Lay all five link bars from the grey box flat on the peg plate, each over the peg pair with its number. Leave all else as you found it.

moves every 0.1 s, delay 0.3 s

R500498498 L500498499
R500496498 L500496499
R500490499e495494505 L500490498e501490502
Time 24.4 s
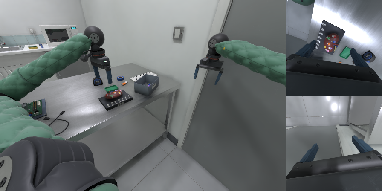C534 R596576402500600500423500563110e642545286 L443568389500600500422500563110e343568337

R500483499e495486505 L500482498e501481501
R500475498e495479505 L500475498e501474502
R500472498e494479505 L500472498e502476504
R500474499e494481506 L501474499e503478505
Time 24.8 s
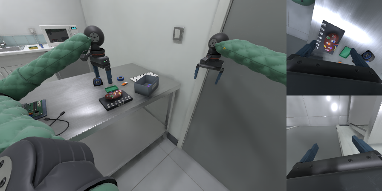C534 R596576402500600500423500563110e642546286 L443568389500600500423500563110e343569337

R500477499e494481506 L501477499e502477503
R500477499e495480505 L500476499e501476502
R500476498e495480505 L500476498e501476502
R500476498e495480505 L500476498e501476502
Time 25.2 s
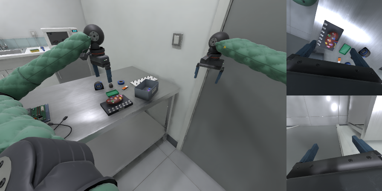C534 R596575402500600500423500563110e642546286 L444566389500600500423500563110e343569338

R500479498e495482505 L500479498e500476500
R500486498e495487505 L500485498e500480500
hold
hold
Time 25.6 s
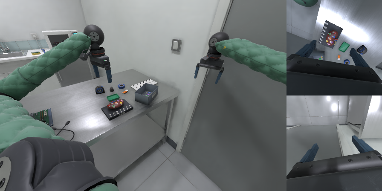C534 R596575402500600500423500563110e642544286 L443567389500600500423500563110e343568338

hold
R500497499
hold
L503499500500500500460
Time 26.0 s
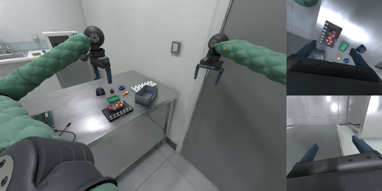C534 R596576402500600500423500563110e642545286 L443568389500600500423500563110e343567337

L510503506500499500460
L520508513501498500460e512494518
L529513519501498499460e517492524
L536516524501497499460e521483528
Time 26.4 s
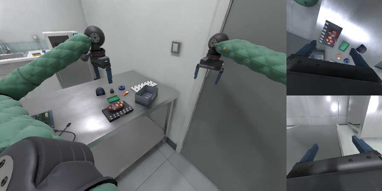C534 R596575402500600500423500563110e642545286 L444568390500600500422500563104e343567337

L538517525501496499473e521478527
L539517526502495499500
L538518526502495499500
L538518525502495499500
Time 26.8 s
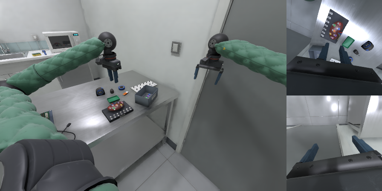C534 R596576402500600500422500563110e642545286 L457575399500600500420500560028e349564346

L539519526502495499500
L539519526501496499500e531466527
L539520526501496499500e535463527
L538520526502495498500
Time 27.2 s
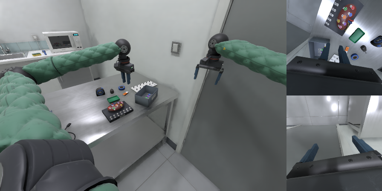C534 R596576402500600500423500563110e642545285 L474584411501600502416500554028e358552357

L537522525502496499500e540466525
L533522522502497499500e540469523
L524518515
L514514508
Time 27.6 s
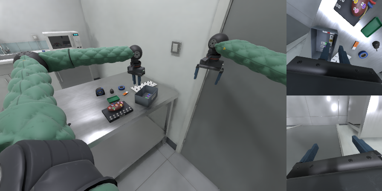C534 R596576402500600500423500563110e642545285 L490594423502600503412500548028e372538368

L506507503
hold
hold
hold
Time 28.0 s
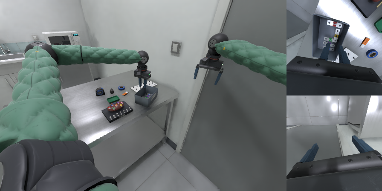C534 R596576401500600500423500563110e642545285 L499602429502600505411500546028e383530374

hold
hold
L500497498
L500496497
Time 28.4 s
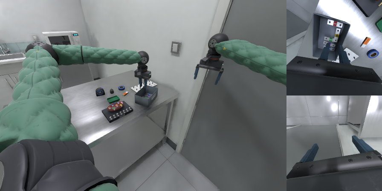C534 R596576401500600500423500563110e642545285 L499602429503600505411500546028e383530374

hold
hold
hold
L500509498e509494504
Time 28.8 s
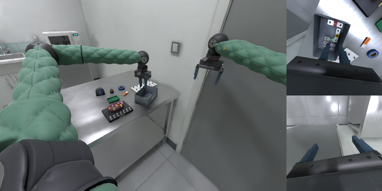C534 R596576401500600500422500563110e642545285 L500602429503600505411500546028e383529374

L499522498500499500500e512492505
L499535499
L500543499e517498510
L500544498e521494511
L500536498
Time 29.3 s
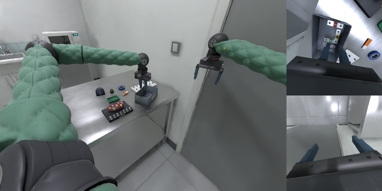C534 R596576401500600500423500563110e642545285 L499606429502600505411500546028e384528375

L500526498
L500517498e515498508
L500507498e516490506
L501500498e515489505
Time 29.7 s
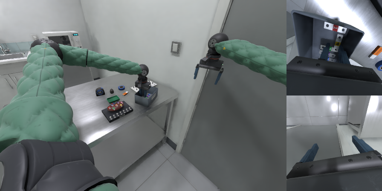C534 R596576401500600500423500563110e642545285 L499625429502600505411500545028e389527377

L505500496e515493506
L507500495
L506500495
L504499496
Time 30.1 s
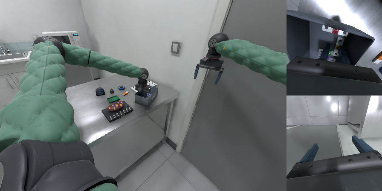C534 R596576401500600500423500563110e642545285 L500629429502600505411500545028e392524378

L502496497
L500494498
L494494502
L489496504
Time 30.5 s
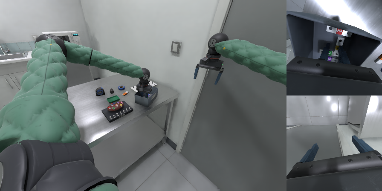C534 R596576402500600500423500563110e641545285 L502629428502600505411500545028e394522379

L491501503
L496504500
L500503499
hold
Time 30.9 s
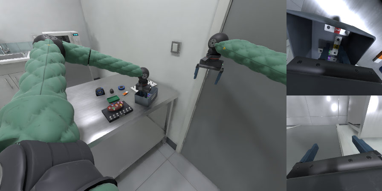C534 R596576401500600500423500563110e642545285 L500628429503600505411500545028e391523378

hold
hold
L499498498500500500472
hold
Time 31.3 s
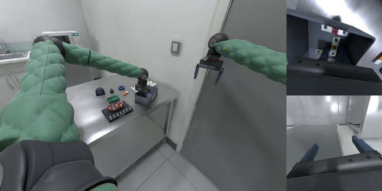C534 R596576401500600500423500563110e642545285 L499630429502600505411500545028e391523378

hold
hold
L500496499
L500487499
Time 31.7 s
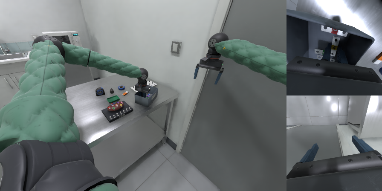C534 R596576401500600500422500563110e642545285 L499630429503600505411500545019e391524378

L500475499500498500500
L500461499500494500500
L501453501500489500500e502489498
L504454511499485501500e511486502
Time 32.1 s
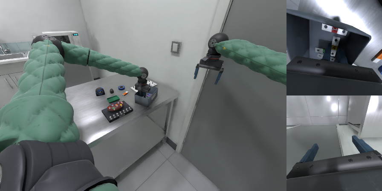C534 R596576401500600500423500563110e642545285 L499627429503600505411500545019e391523377

L507461524499483501500
L511479536499482501500
L513494545499480500500
L514503547500479500500
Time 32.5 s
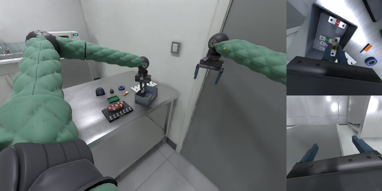C534 R596576401500600500423500563110e642545285 L500609433502600504404500529019e389519375

L514504547500479500500
L514505548500478500500
L514506547500478500500
L514507547500478500500
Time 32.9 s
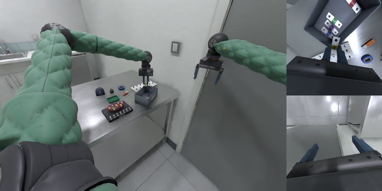C534 R596576401500600500422500563110e641545285 L506607452500600502400500498019e404512380

L514508547501479499500
L513509547501481499500
L512510544500483500500
L510510534500487500500
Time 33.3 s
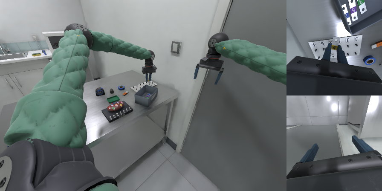C534 R596576401500600500423500563110e641544285 L512610474499600500406499466019e423513387

L507509522501491500500e548515508
L504507517501493500500e555503503
L505506516501494500500e569500501
L505505513501496500500e564504499
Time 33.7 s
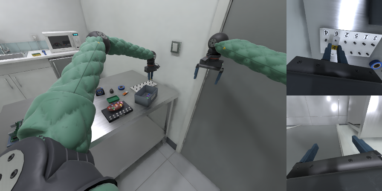C534 R595576401500600500423500563110e641544284 L516616491500600499416499445019e442520392

L503501507502498500500e540511502
Le518515503
hold
L498497498
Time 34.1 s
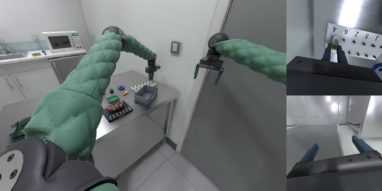C534 R595576401500600500423500563110e641544285 L518619498500600500421500439019e463515392

hold
hold
hold
hold
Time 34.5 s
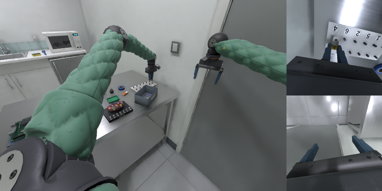C534 R595576401500600500423500563110e641544285 L518620498500600501421501439019e465514391

hold
L500498498
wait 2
L500497499
hold
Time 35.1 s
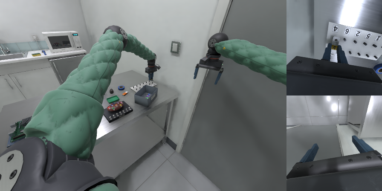C534 R595576401500600500423500563110e641544285 L518620498500600501421500439019e464514391

hold
R500500498 L499497498
R500503498e494510506 L499496498e510520504
R500507498e493514507 Le510522503
R500511499e493517507 Le510524503
R500512499e493518507 Le509525502
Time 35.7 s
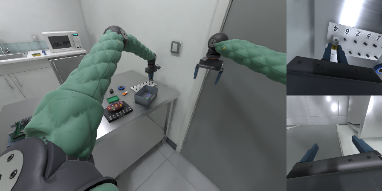C534 R595576401500600500423500563110e641545285 L518620498500600501421500439019e465514391

R500515498e494521506 L500497498e509527502
R500516498e494523506 Le509527502
R500518498e494524506 Le509528502
R500518499e494524506 Le509529502
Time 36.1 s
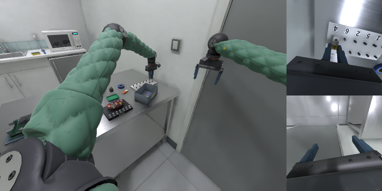C534 R595576401500600500423500563110e641545285 L518614498500600501421501439019e464512390

R500518499e494524506 Le509529503
R500517499e494523506 Le509528503
R500516498e494522506 L500497498e509527503
R500515498e494521506 Le510527504
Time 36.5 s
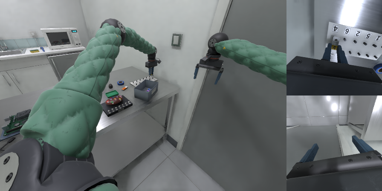C534 R595576401500600500423500563110e641544285 L518605498500600501421500439019e463508389

R500512498e494518506 Le510526504
R500509498e494515506 L500498498
R500505499e494511506
R500501499
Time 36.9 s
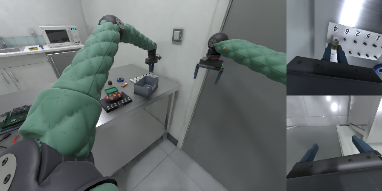C534 R595576401500600500423500563110e641544285 L518598498500600501421501439019e462505388

hold
hold
hold
L501499502500499500500
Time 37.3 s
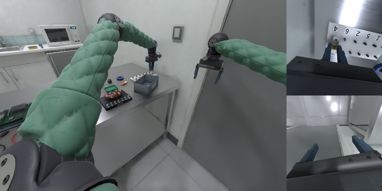C534 R595576401500600500423500563110e641545285 L519595498500600501421500439019e462503387

L502501504500498500500e512529510
L501509502e507532511
L499516500e503532511
L500512499e504529510
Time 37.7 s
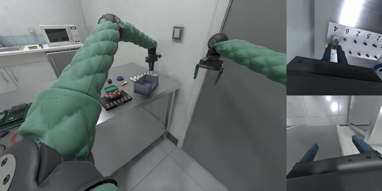C534 R595576401500600500423500563110e641545285 L519595499500600500421500438019e463504388

L500507498e506525508
L500505497e507523507
L500507498e507523507
L500504499e508522507
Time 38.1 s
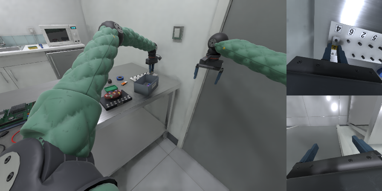C534 R595576401500600500423500563110e641545285 L519600500500600500422500437019e460511390

L500501499e508521506
L500499498
hold
hold
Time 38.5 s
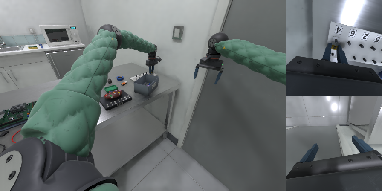C534 R595576401500600500423500563110e641545285 L519603500500600500422500437019e458514391

L500498498500500500510
L500498498500500500509
hold
hold
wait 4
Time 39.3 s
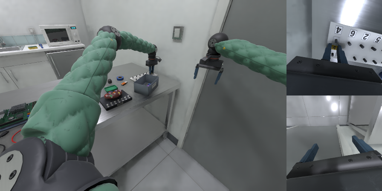C534 R595576401500600500423500563110e641545285 L519604500500600500422500437019e457515392

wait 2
L499487497e507513504
L499476494501502500500e499507502
L496467483501508500500e488495498
L495464470500514500500e481484494
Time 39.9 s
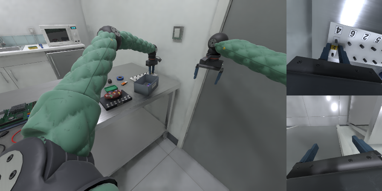C534 R595576401500600500423500563110e641545285 L519604500500600500422500437028e457515392

L493469459500519500500
L492477453500523500500
L491485451499525500500
L491490450499525501500
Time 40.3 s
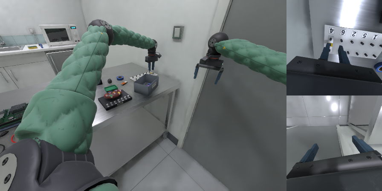C534 R595576401500600500423500563110e641544285 L518592493500600501416501446028e447507389

L491493448499527501500
L491494448499527500500
L491495448499526500500
L491497447499526501500
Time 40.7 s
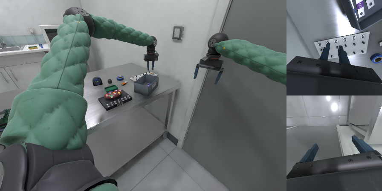C534 R596576401500600500423500563110e641545286 L515585476501600501403501475028e428498383

L491499447499524501500
L492499451499520500500
L493499460499514500500
L495499472499509500500
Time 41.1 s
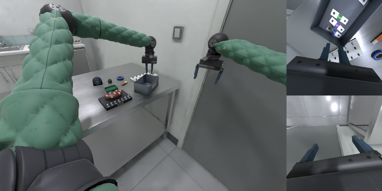C534 R596576402500600500423500563110e641545285 L511584451500600501402500520028e411497377

L497499484
L499499494
hold
hold
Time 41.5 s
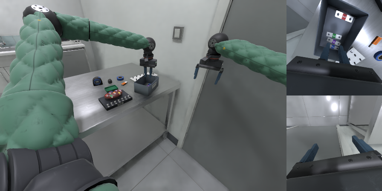C534 R596576402500600500423500563110e642545286 L508584435501600501409500541028e400499373

L500498498500500500540
L499498498500500500540
L499498499500500500540
L500498499500500500529
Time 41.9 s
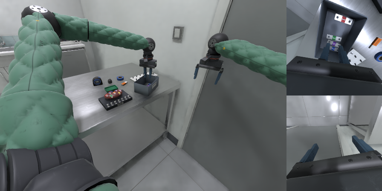C534 R596576402500600500423500563110e641545286 L508584433501600500409500542028e399499372

hold
hold
L500499498
L500507498
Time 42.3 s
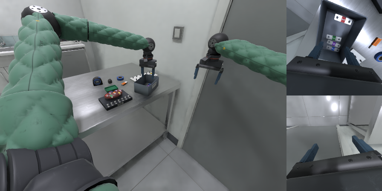C534 R596576402500600500423500563110e641545286 L508584433501600500409501542074e399499373

L500516498
L500526498
L501534498
L500531498
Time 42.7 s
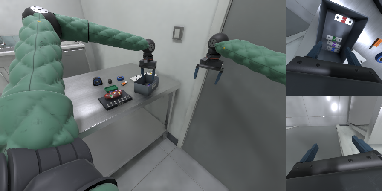C534 R596576402500600500423500563110e641545286 L508587433501600500409501542073e400500373

L500526498
L500517499501501500500
L500511499
L500504498500500500500
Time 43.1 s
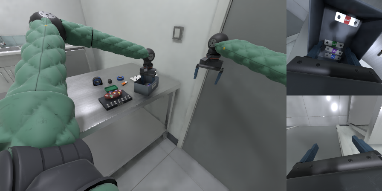C534 R596576402500600500423500563110e641545286 L508601433500600500409501542073e401503375

hold
hold
L500498499500500500460
L500498499500500500460
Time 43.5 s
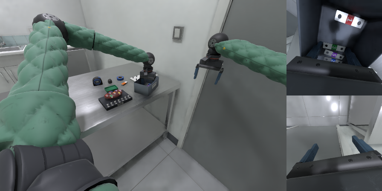C534 R596576402500600500423500563110e641545286 L508606433500600500410500543073e403505377

L500498499500500500460
L500498499500500500460
L500496499500500500490
L500486499500500500490
L500474498501501500490
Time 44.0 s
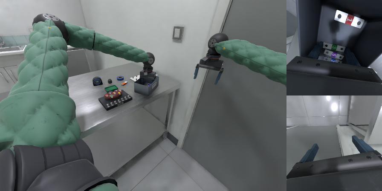C534 R596576402500600500423500563110e641545286 L508606433500600500410500543069e403505377

L500459498501503500500
L499450499500506500500
L494447506500508500500
L488453514500510500500e499498498
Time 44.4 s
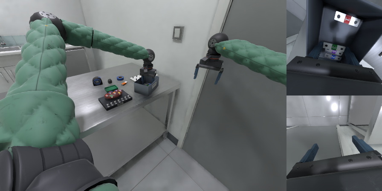C534 R596576402500600500423500563110e641545285 L508598433500600500410500544069e402503375

L479470527500510501500e499506502
L471489536500510501500
L467500541500511500500
L468507540500511500500
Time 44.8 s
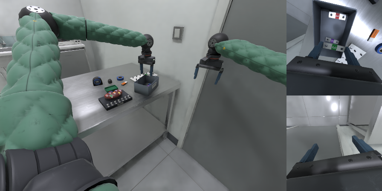C534 R596576402500600500423500563110e641545286 L505578438501600500417500555069e398499372

L469513538501510501500
L470520536501510501500
L475529531501509500500
L481536523501508500500
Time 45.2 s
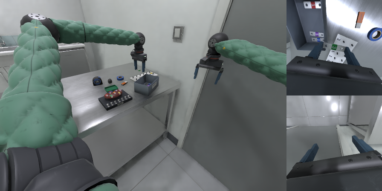C534 R596576402500600500423500563110e642545286 L493579453501600499425501566069e395505373

L489533512501505500500
L496525504
L499512499501501500500
L500503498
